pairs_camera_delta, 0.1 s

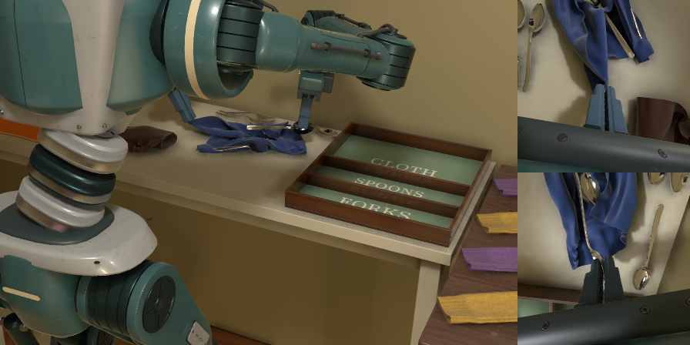R 93 -107 1630, -13 85 51, 8 -50 86, 5. L -152 -123 1683, 44 86 26, -57 49 -66, 2. Base. Camera 719, 1 -89 -46

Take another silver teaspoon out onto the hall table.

R: position x=+15 y=+0 z=-6 rotation rx=-0.2 ry=+1.6 rz=+1.3 grip=-1 | L: position x=+0 y=+0 z=+0 grip=+1 | base forward=+0 left=+0 turn_left=+0.0
